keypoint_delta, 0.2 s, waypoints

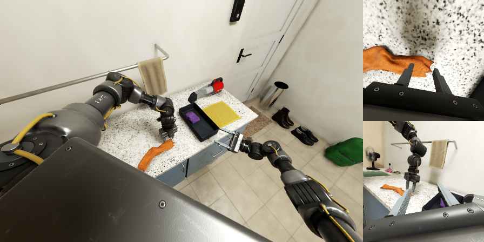R 216 600 364, -90 -9 42, 42 -38 82, 70. L -88 735 420, -5 100 -3, 85 5 52, 48. Base. Head 25 52. Camera 1039, 0 79 62, 100 0 0

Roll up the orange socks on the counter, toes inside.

L514506493500500500500501500 B500500500 E499500
